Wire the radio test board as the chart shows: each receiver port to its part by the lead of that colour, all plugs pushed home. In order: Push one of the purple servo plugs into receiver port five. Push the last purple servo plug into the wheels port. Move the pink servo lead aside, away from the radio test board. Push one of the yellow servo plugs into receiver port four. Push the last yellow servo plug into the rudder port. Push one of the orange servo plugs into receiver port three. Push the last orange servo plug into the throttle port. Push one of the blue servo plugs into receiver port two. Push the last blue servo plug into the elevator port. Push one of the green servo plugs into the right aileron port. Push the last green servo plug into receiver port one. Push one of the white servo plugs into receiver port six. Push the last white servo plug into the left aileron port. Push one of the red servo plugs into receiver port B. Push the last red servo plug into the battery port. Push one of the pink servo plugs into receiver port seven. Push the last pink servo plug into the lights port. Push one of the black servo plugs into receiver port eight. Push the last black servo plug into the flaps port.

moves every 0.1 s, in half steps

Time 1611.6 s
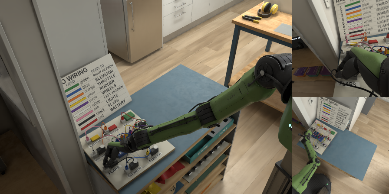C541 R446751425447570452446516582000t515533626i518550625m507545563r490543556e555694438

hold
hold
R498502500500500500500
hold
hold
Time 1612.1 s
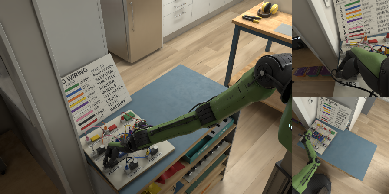C541 R446751425447570452446516582000t515533626i518550625m507545563r490543556e555694438

hold
hold
R500500500
hold
hold
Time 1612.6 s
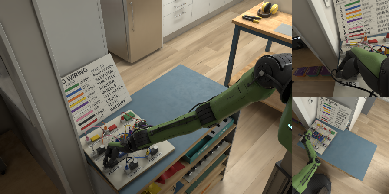C541 R446751425447570452446516582000t514534626i518550625m507545563r490543556e555694438

hold
R500500500
hold
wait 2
Rt503517495i500489496
Rt501507499i500496499
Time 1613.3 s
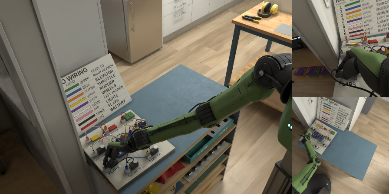C541 R446751425447570452446516582000t514534626i518551625m507545563r490543556e555694438

Rt500499500i501500500
Rt500498500i501501501
Rt500497500i500503501
Rt501497499i500504501
Rt501494499i499513501m500499504r500499504
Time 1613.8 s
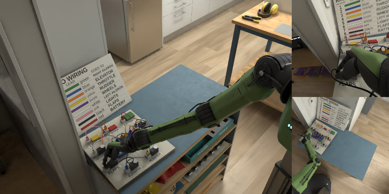C541 R446752425447570452446516582005t514530626i518554627m507545563r490543556e555694438

Rt501499498i498508499m500500506r500498506
Rt500503499i498506499m500500507r500497507
Rm500500506r500499505
Rt500504500m500499505r500500504
R500498500i499500500
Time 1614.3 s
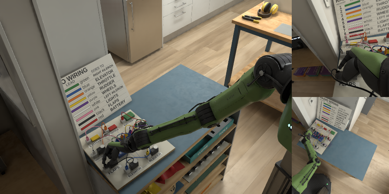C541 R446751425447570452446516582007t515531625i516561626m507544571r490540564e555694438

R502496502
R505486503502502500500
R507474505m500500501
R512460510502502502500
R519452515503502504500
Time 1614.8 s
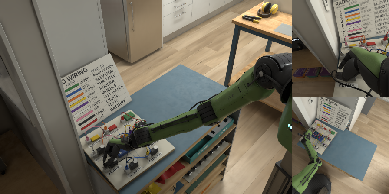C541 R447748426447570453446515583005t515532625i515561626m507543574r490541566e558694442

R522450518501502506500
R521454516501502504500
R514470509
hold
R500500500500500500500
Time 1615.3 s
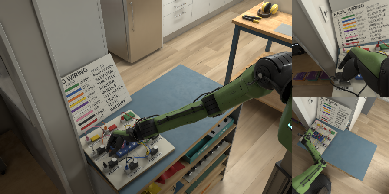C541 R451737430444569455448512584005t515532625i515561626m507543574r490541566e562692450

hold
R502498500t500499500i500501500
R511476502510496498500t500490500i500509500
R524446506523494493500t500482500i500518500
R536430509531490492500t500476500i500524500
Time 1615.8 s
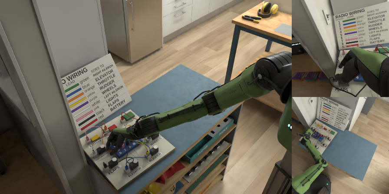C541 R453732430446573459446507584017t515524625i515569626m507543574r490541566e563690453

R549434509533490492500t500481499i500519499
R559442509533488490500
R565450510533488490500
R569460511532488488500t500499500
R572468513532488486500
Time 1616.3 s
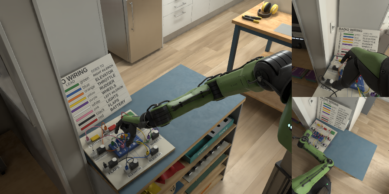C541 R467719434455586475439490578045t515505624i515588625m507543574r490541566e568682467

R576474512531490484500
R580480511531490482500
R584488512529490480500
R588496513528490478500
R592504515528492476500
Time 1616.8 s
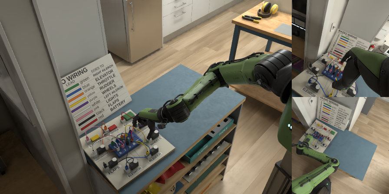C541 R487714438469595497430480568045t515506624i515588625m507543574r490541566e572672477

R595508516526494475500
R596516520523496473500
R594524524521498471500
R589534528519500470500
R585542530517502470500
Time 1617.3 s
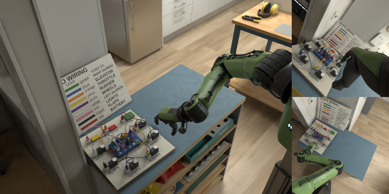C541 R512717444491598516423483561045t515506624i515588625m507543574r490541566e580667482

R579544531515504471500
R571542531513504473500
R547528521508502480500
R520512508
hold
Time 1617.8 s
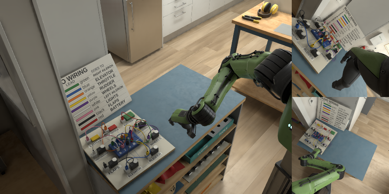C541 R529726451512596526421493561045t515506624i515588625m507543574r490541566e587668483

hold
hold
hold
hold
R500500500
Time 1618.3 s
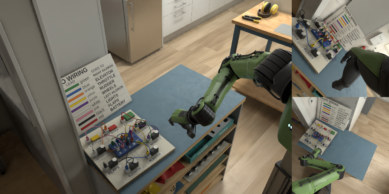C541 R529726451512596526421493561045t515506624i515588625m507543574r490541566e587668482

hold
hold
hold
hold
hold
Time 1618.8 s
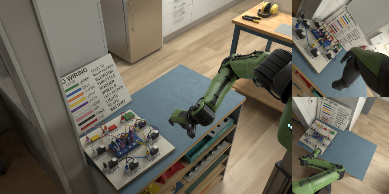C541 R529726451512596526421493561045t515506624i515588625m507543574r490541566e587668482

done
